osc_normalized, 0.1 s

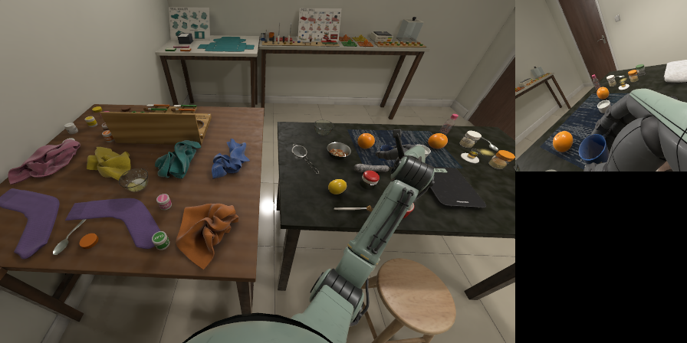R 716 -449 169, 80 16 -57, 20 -98 0, 31, tips 20 28 149, 32 79 150, 8 78 150, -13 51 67. Base. Head 0 44. Camera 112 0 666, 72 0 -70, 0 -100 0

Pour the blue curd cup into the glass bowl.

[-0.074, -0.132, -0.006, 0.001, -0.001, -0.079, 0.71, 0.000, 0.000, 0.000, 0.000, 0.000, 0.000, 0.000, 0.000, 0.000, 0.000, 0.000, 0.000, 0.000, 0.000, 0.000, 0.000, 0.000]
